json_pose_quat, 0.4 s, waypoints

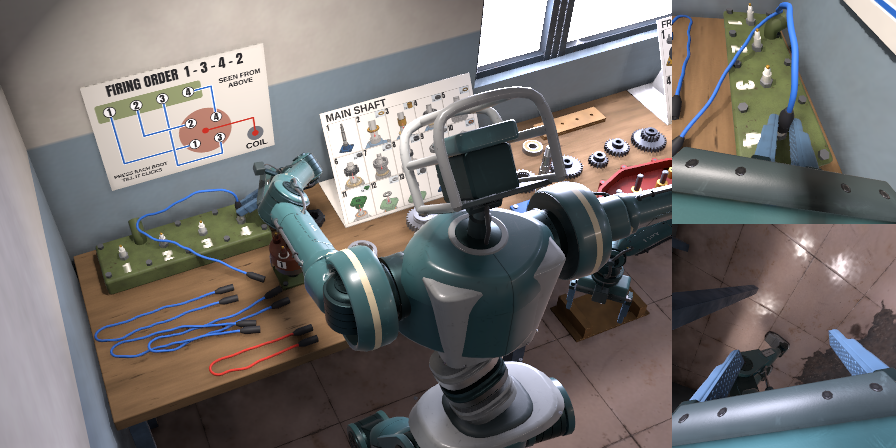R 136 -431 695, 0 0 -100, -70 -71 0, 110. L 658 276 849, 30 74 -60, 93 -38 0, 16. Base. Camera -785 543 2211, 67 -24 -70, -37 -93 -3
{"right": {"position": [0.136, -0.431, 0.695], "rotation": [0.001, -0.926, 0.378, 0.000], "gripper": 0.110}, "left": {"position": [0.658, 0.276, 0.849], "rotation": [0.251, -0.742, -0.498, -0.372], "gripper": 0.016}, "base": [0.000, 0.000, 0.000]}

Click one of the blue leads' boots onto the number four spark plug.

{"right": {"position": [0.137, -0.431, 0.695], "rotation": [0.000, -0.926, 0.378, 0.001]}, "left": {"position": [0.656, 0.276, 0.853], "rotation": [0.248, -0.748, -0.499, -0.360], "gripper": 0.000}}
